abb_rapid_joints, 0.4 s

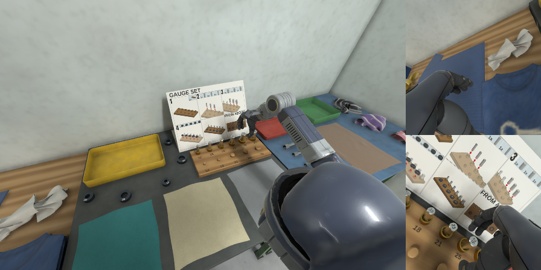R joints 91 66 -66 90 64 -74 1, 450 -522 133, 1 0 -100, 98 -20 1, 51, tips 15 14 124, 24 80 125, 6 80 125, -10 41 66, -21 39 60. L joints 92 64 -48 114 66 -101 12, 372 441 223, 0 0 -100, -98 -21 0, 96, tips 15 12 123, 21 -106 124, 4 -106 125, -13 -107 122, -28 -104 102. Torso joints 572. Base. Head -34 41. Camera 102 -48 601, 62 -42 -66, -56 -83 0
T_ROB_R: MoveAbsJ [90.7,65.7,-66.3,90.1,63.5,-74.1,1.0], vmax, fine, tool0;
T_ROB_R: g_MoveTo 50.5;
T_ROB_R: Set_thumb [14.7,14.3,124.1];
T_ROB_R: Set_index [23.9,79.6,125.3];
T_ROB_R: Set_middle [6.4,79.9,124.9];
T_ROB_R: Set_ring [-9.9,40.6,66.4];
T_ROB_R: Set_little [-21.5,38.6,59.9];
T_ROB_L: MoveAbsJ [91.9,63.9,-48.0,113.8,65.8,-100.8,12.4], vmax, fine, tool0;
T_ROB_L: g_MoveTo 96.0;
T_ROB_L: Set_thumb [15.1,12.0,123.1];
T_ROB_L: Set_index [21.1,-105.7,124.2];
T_ROB_L: Set_middle [4.0,-106.2,125.3];
T_ROB_L: Set_ring [-12.5,-106.9,121.5];
T_ROB_L: Set_little [-28.1,-104.4,102.2];
Set_torso [572.4];
Set_base [0.0,0.0,0.0];
Set_head [-34.2,41.4];

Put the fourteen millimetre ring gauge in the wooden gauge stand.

T_ROB_R: MoveAbsJ [88.8,64.6,-69.7,100.1,59.8,-75.9,11.3], vmax, fine, tool0;
T_ROB_R: g_MoveTo 50.4;
T_ROB_R: Set_thumb [14.7,14.6,124.1];
T_ROB_R: Set_middle [6.0,80.1,124.8];
T_ROB_R: Set_ring [-9.9,40.7,66.4];
T_ROB_R: Set_little [-21.3,38.6,59.9];
T_ROB_L: MoveAbsJ [91.8,64.1,-47.9,113.7,65.9,-100.8,12.4], vmax, fine, tool0;
Set_torso [571.6];
Set_base [0.1,0.0,0.0];
